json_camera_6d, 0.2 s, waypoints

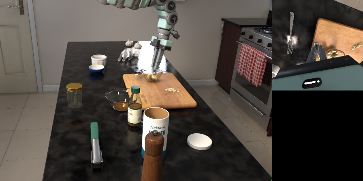R 99 -127 1431, -24 94 25, 60 34 -72, 14. Base. Camera 1454, 4 -91 -41
{"arm": {"position": [0.099, -0.127, 1.431], "rotation": [0.763, 0.023, 0.646, 0.601, 0.341, -0.723], "gripper": 0.014}, "base": [0.000, 0.000, 0.000]}

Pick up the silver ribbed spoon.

{"arm": {"position": [0.093, -0.164, 1.426], "rotation": [0.780, -0.047, 0.624, 0.597, 0.353, -0.721], "gripper": 0.000}, "base": [0.000, 0.000, 0.000]}
